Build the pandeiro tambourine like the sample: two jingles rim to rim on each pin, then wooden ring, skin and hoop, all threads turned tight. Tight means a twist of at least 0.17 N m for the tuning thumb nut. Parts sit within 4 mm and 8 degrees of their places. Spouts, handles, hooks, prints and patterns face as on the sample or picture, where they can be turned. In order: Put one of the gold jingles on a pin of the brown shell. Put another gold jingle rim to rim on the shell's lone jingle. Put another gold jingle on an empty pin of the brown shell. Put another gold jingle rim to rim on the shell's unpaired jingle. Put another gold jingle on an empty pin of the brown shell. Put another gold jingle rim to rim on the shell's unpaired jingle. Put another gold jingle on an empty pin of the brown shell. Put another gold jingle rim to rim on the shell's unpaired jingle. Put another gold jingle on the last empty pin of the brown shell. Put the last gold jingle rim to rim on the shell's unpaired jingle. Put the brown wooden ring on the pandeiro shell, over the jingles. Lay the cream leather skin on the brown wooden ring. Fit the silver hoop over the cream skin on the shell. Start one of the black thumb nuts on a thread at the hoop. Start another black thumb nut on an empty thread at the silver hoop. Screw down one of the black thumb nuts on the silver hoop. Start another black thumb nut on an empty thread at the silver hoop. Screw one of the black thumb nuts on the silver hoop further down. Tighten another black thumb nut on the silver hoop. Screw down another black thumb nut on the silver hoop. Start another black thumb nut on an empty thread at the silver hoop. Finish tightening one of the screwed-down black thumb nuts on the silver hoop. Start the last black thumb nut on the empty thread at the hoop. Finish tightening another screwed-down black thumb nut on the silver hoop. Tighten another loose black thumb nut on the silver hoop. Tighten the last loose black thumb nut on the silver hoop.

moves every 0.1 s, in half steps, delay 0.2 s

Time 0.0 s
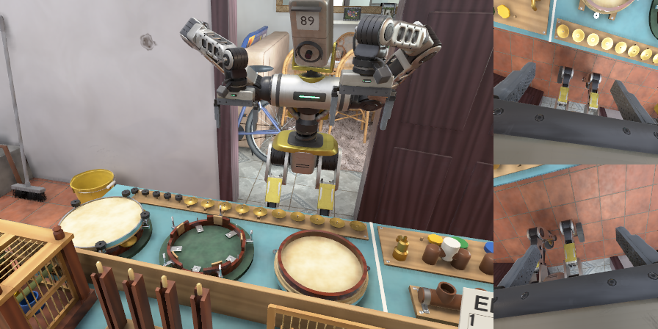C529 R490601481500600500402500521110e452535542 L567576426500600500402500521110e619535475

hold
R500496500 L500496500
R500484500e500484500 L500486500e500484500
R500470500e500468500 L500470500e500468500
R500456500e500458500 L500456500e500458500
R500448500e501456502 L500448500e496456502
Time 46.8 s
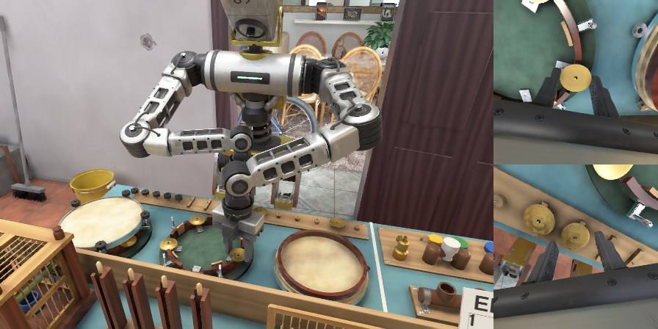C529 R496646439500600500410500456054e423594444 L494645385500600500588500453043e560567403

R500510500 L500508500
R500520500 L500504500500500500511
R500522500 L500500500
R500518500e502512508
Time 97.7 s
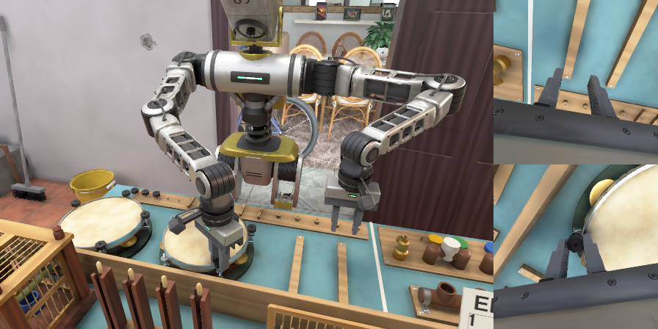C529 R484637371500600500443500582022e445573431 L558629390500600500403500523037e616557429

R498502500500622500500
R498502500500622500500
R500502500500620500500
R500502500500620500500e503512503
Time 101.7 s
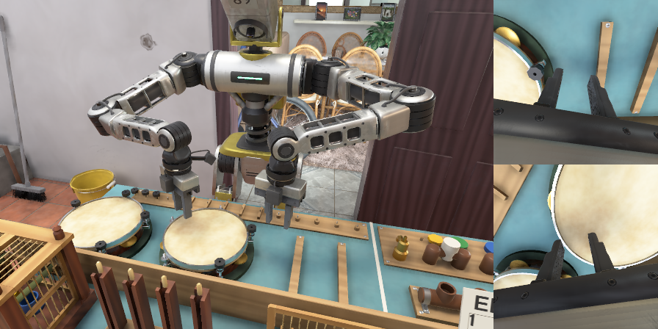C529 R455632412500600500572500430036e398581456 L517630397500600500593500462037e587559408

R439500587500412500500 L451502510498394500500e453502487
R439500587502412500500 L459506508498416500500
R439500587502414500500 L472508503500446500500
R441502587502414500500 L486506501502474500500
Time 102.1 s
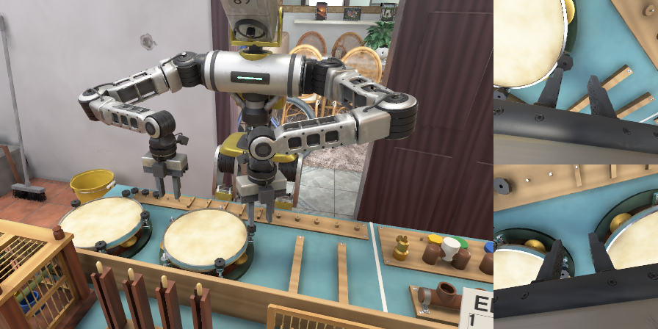C529 R442632431500600499599500487036e384576475 L506630399500600500592500539037e577561404

R443508584500412500500 L496502501
R451532570500414500500
R462554553500422500500
R478554528500444500500
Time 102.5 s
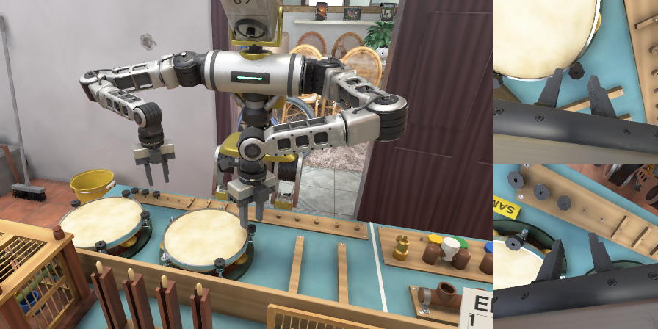C529 R430632449500600500588500548036e377568498 L502631400500600500579499561037e573562404

R492542510500468502500
R500522502
hold
R500500500
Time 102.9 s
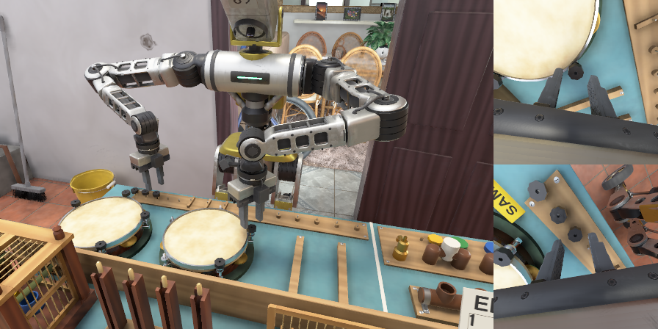C529 R424642457500600500560500580036e377567507 L502631400500600500579500561037e573562404

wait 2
R500506500 L500506500
R500514500 L500514500
R500524500 L500522500
R500526498 L500524500
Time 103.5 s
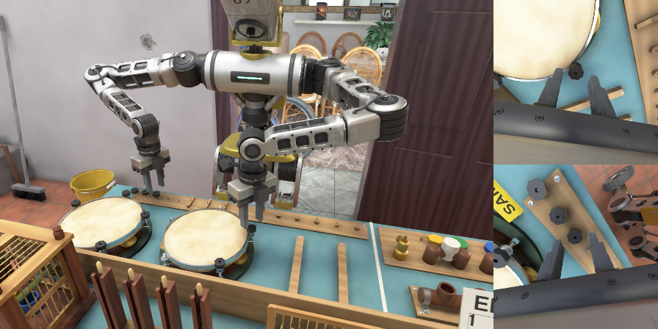C529 R425644457500600500559500580036e377568506 L502632400500600500579500561037e573562404

R500520498 L500520500
R500514500 L500512500
L500506500
R500502500500498500464 L500502500498498500463
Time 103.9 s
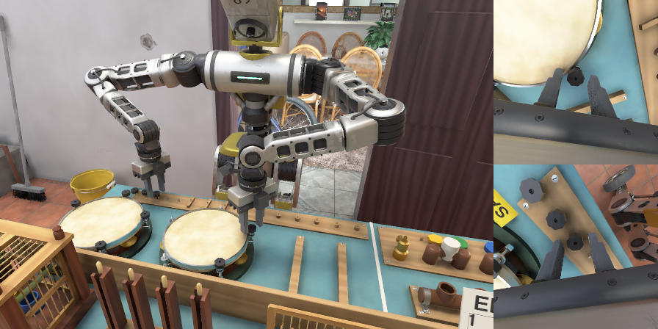C529 R425648457500600500560500580036e377569505 L502636400500600500579499561037e572564404

hold
L500500500500500500500
hold
R500498500 L500500500500508500500
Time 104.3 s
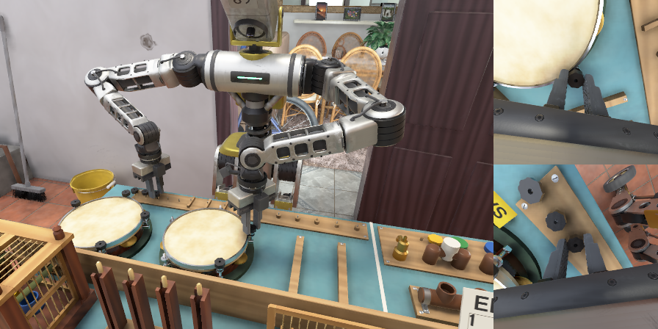C529 R424649457500600500559500581022e377570505 L502637400500600500579500561023e572565404

R500488500 L500500500500548500500
R500474500500496500500 L500500500500590500500
R503456495500476500500 L500500500500612500500
R506442490500448500500 L500500500500616500500
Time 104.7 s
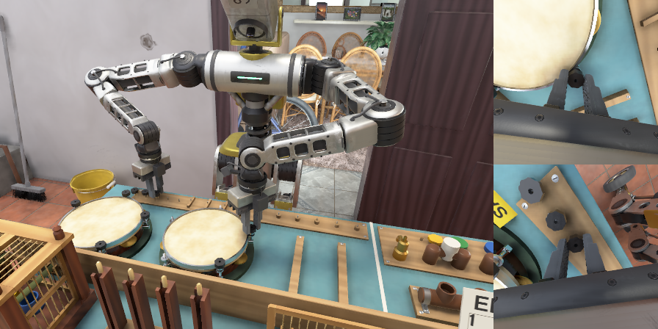C529 R424649457500600500559500581022e377569505 L502637400500600500587500550023e572565404

R513438478500418500500 L500500500500616500500e498488499
R518440467500400500500 L500500500500616500500
R526452454502390500500e500500442 L500500500500616500500
R530464447502388500500 L500500500500616500500
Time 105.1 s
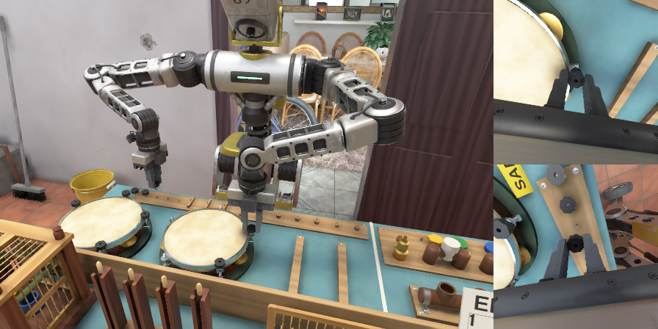C529 R426637454500600500527500596022e377567505 L502637400500600500595500470023e572563404

R532478438500388500500 L500500500500618500500
R535488435500390500500 L500500500500618500500
R535496434500390500500 L500500500500616500500e496490499
R535498434500388498500 L500500500500616498500
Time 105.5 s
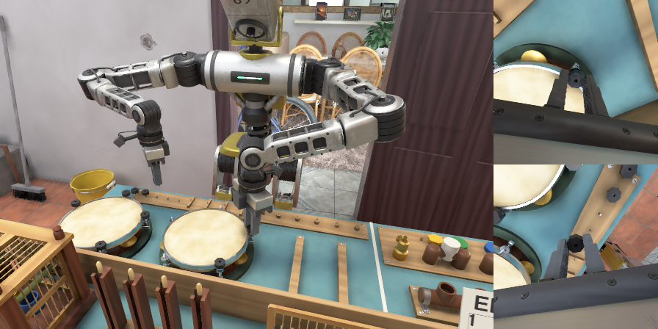C529 R432629443500600500449500586022e378568491 L502637400500600500540500408023e572562403

R535500434500388498500 L502500500500616498500
R535502435498388500500 L502500500500618500500
R535500435498388500500 L500500500500618500500
R534500438500392500500 L500500500500616500500
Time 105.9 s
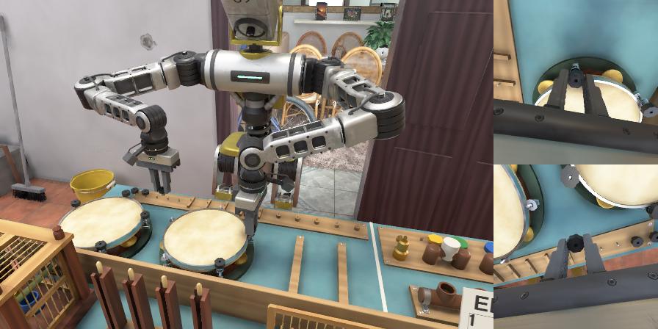C529 R439629429500600501402500522022e383570474 L502637400500600500458500409023e571560403

R528500448500414500500 L500500500500616500500e496492499
R521500462498440499500e522494466 L500500500500616500500
R513500476498468499500e512492481 L500500500500618500500
R507498486 L500500500500618500500
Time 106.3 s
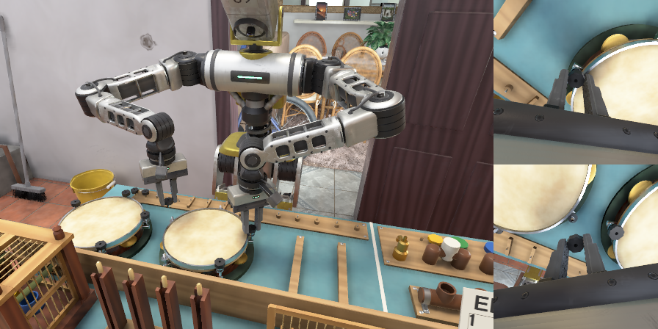C529 R446629417500600501413500450022e390571462 L502637400500600500404500472023e571559403

L500500500500616500500
R500500498500500500500 L500500500500616500500
L500500500500616500500e498492499
L500500500500610500500
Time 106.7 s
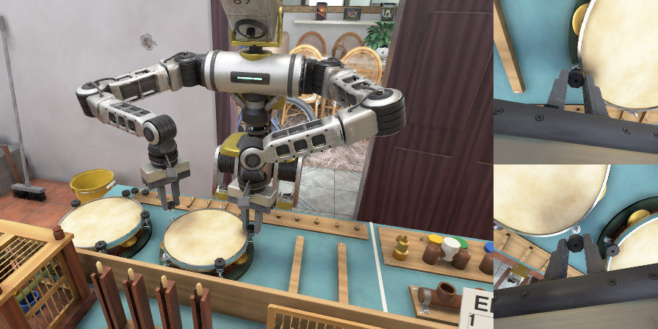C529 R448629413500600500421500438022e392570459 L502637400500600500416500554023e571559403

L500500500500570500500
L500500500500526500500
hold
hold
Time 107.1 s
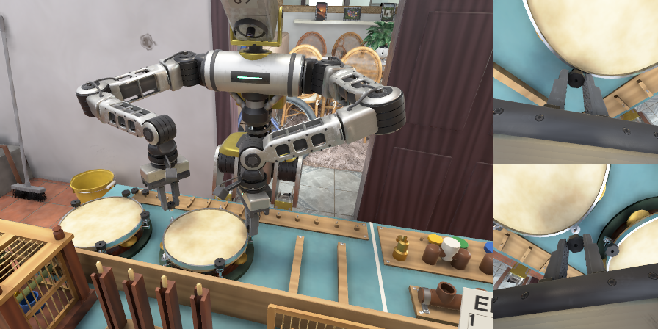C529 R448629413500600500421500438022e392570459 L502637400500600500472500596023e570558403

R500508500 L500500500500500500511
R500518500
R500524500
R500524500 L500500500500492500500
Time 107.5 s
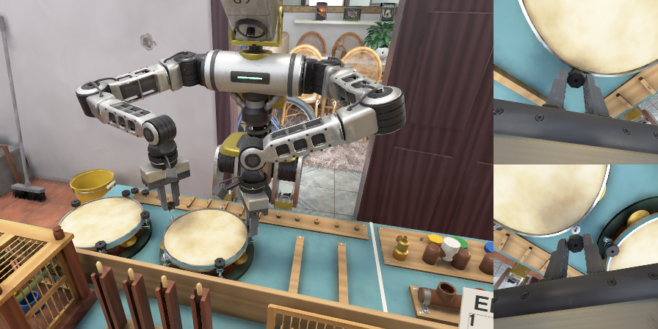C529 R448629413500600500421500438022e392570459 L502637400500600500474500597034e570558403

R500522500 L500500500500454500500
R500518500 L500500500500410500500
R500516500 L500500500500388500500e500500498
R500514500 L500500500500384500500
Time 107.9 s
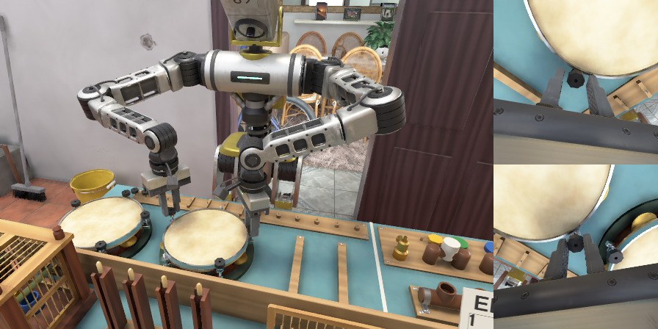C529 R448634413500600500421500438022e393572459 L502637400500600500461500592034e570558403

L500500500500384500500
R500502500500508500500 L500500500500384500500
R500502500500548500500 L500500500500386500500
R500502500500594500500 L500500500500386500500
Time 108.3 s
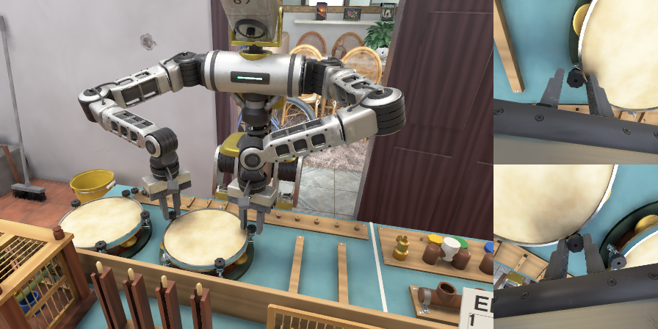C529 R448637413500600500421500438023e393573459 L502637400500600500406500534034e570559403

R500502500502616500500 L500500500500384500500e500502500
R500502500502622500500 L500500500500384500500
R500502500500622500500 L500500498500384500500
R500502500500622500500 L500500500500384500500
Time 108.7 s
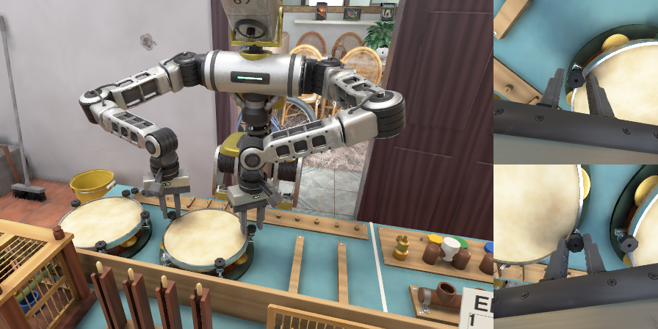C529 R448637413500600500401500489023e393575459 L502637400500600500412500452034e571560403

R500502500500622500500 L500500500500384500500e500500500
R500502500500622500500 L500500500500384500500
R500502500500622500500 L500500500500384500500
R500502500500622500500 L500500500500384500500
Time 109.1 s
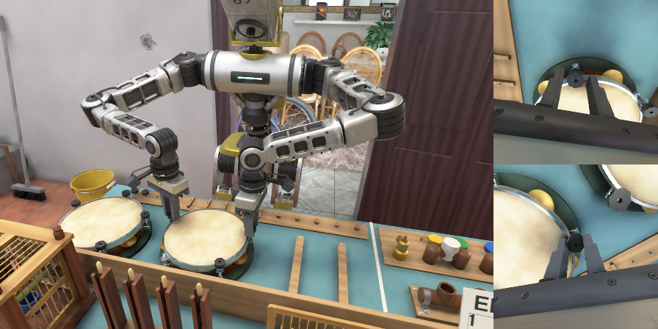C529 R448637413500600500428500570022e393578460 L502637400500600500478500403034e571561403

R500502500500622500500 L500500500500384500500
R500502500500620500500 L500500498500384500500
R500502500500620500500 L500500500498384500500
R500502500500622500500 L500502500500384500500e500500500
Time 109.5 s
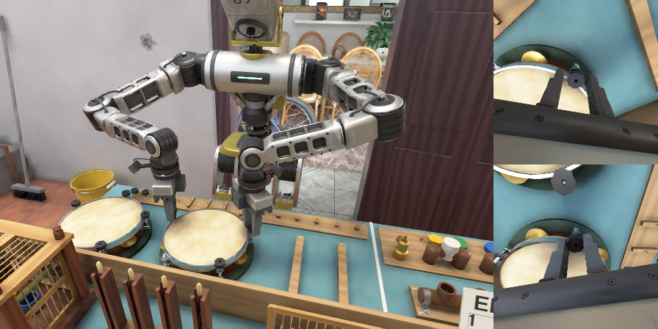C529 R448637413500600500509500600022e394581461 L502637400500600500558500419034e572562403

R500502500500622500500 L500502500500384500500
R500502500500620500500 L500500498500384500500
R500502500500620500500 L500500502500384500500
R500502500500622500500 L500500500500384500500
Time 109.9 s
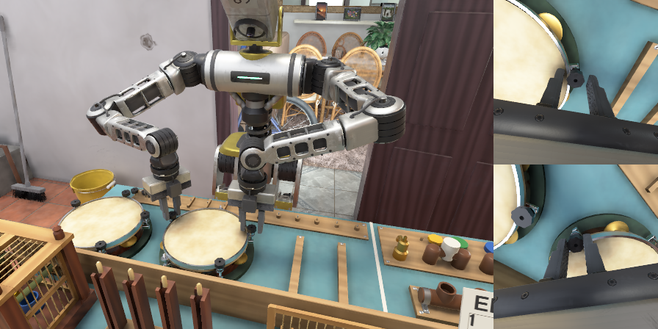C529 R448637413500600500582500557022e395585462 L502637400500600500599500490034e572563404

R500502500500622500500 L500500500500386500500
R500502500500620500500 L500500500500392500500
R500502500500620500500 L500500500500430500500e500500500
R500502500500620500500 L500500500
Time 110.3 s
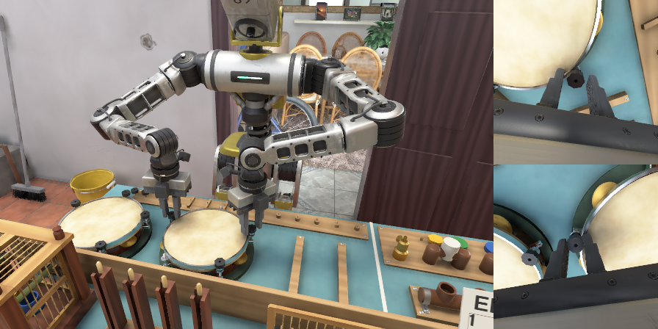C529 R448637413500600500596500472022e396589463 L502637400500600500574500567034e573566404

R500502500500620500500
R500502500500622500500
R500502500500622500500e509520504
R500502500500612500500
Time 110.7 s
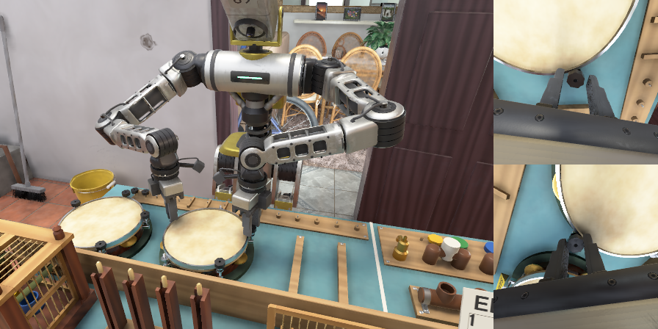C529 R448637413500600500540500409022e399594464 L502637400500600500550500587034e573566404

R500502500500572500500
R500502500500528500500
hold
hold
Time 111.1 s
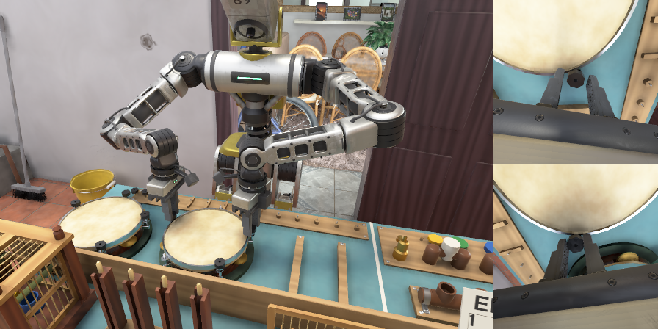C529 R448637413500600500468500405022e400597465 L502637400500600500550500587034e573566404

L500500500500500500467
hold
hold
hold
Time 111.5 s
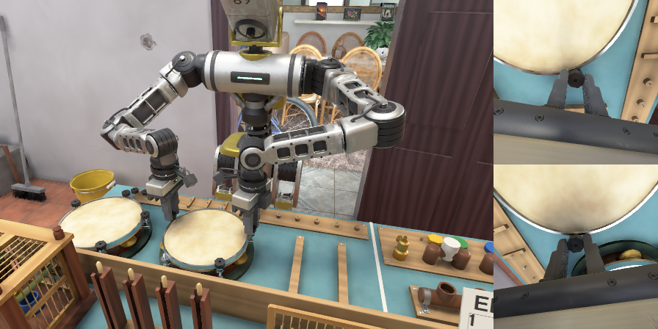C529 R448637413500600500466500406022e401598465 L502637400500600500550500587023e573566404

R500502500500500500511
hold
hold
hold
L500500500500508500500
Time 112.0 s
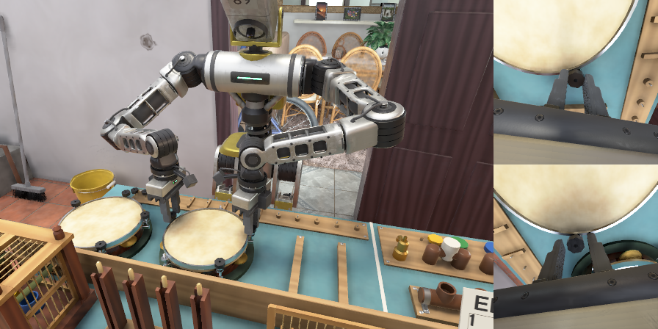C529 R448637413500600500465500406033e401598465 L502637400500600500550500587023e573566404

L500500500500546500500
R500500500500492500500 L500500500500588500500
R500500500500452500500 L500500500500610500500
R500500500500410500500 L500500500500616500500e498486499
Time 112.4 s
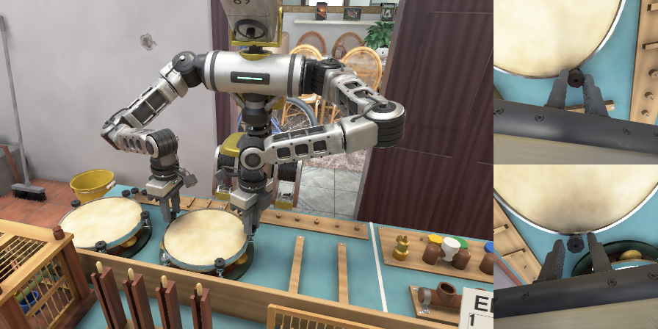C529 R448637413500600500466500406033e401598465 L502637400500600500568500573023e573566404

R500498500500390500500 L500500500500616500500
R500498500500386500500 L500500500500616500500
R500500500500384500500 L500500500500616498500
R500500500500384500500 L500500500500616498500
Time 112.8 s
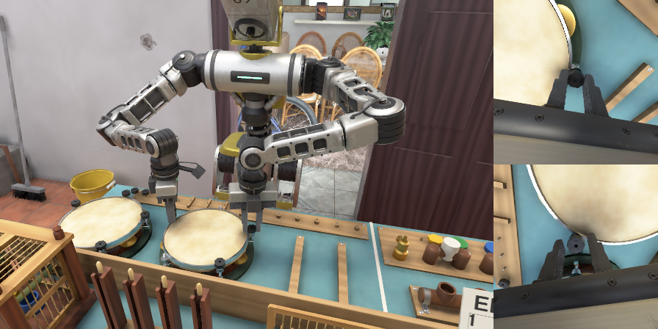C529 R448637413500600500529500404033e399594464 L502637400500600500600500499023e572563404

R500500500500384498500 L500500500500616500500
R500500500500384498500 L500500500500616500500
R500500500500384500500 L500500500500616500500e498486499
R500500500500384500500 L500500500500616500500
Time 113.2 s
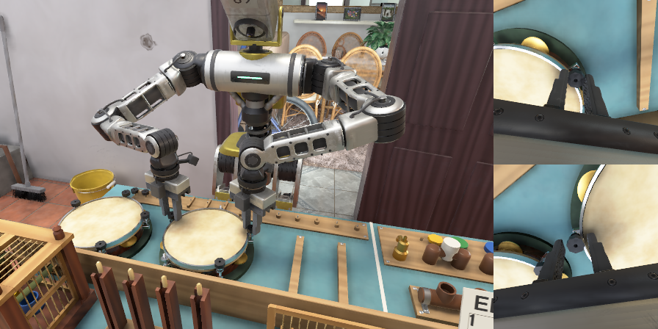C529 R448637413500600500591500458033e397589463 L502637400500600500565500424023e572563403

R500500500500384500500 L500500500500616500500
R500500500500384500500 L500500500500616500500
R500500500500384500500 L500500500500616500500
R500500500500384500500 L500500500500616500500
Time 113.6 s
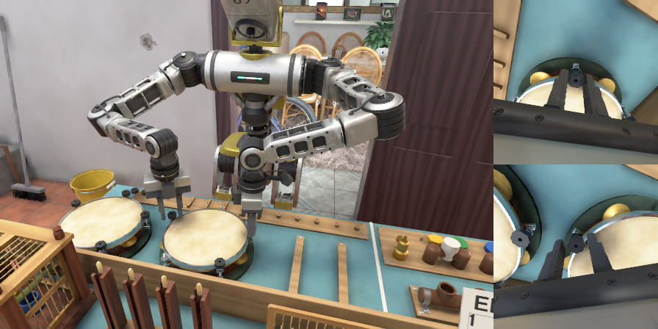C529 R448637413500600500591500540033e395586462 L502637400500600500486500401023e571561403

R500500500500384500500 L500500500500616500500
R500500500500386500500 L500500500500616500500e496490499
R500500500500386500500 L500500500500616500500
R500498500500384500500 L500500500500616500500
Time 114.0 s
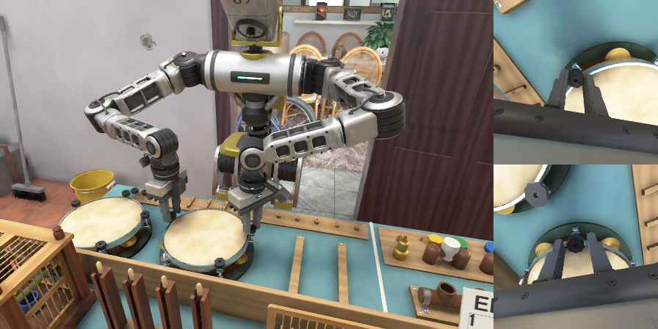C529 R448637413500600500530500595033e394582461 L502637400500600500417500445023e571560403

R500500500502384500500 L500500500500616500500
R500500500502384500500 L500500500500616500500
R500500498500384498500 L500500500500616500500e500492500
R500500500500384498500 L500500500500616500500
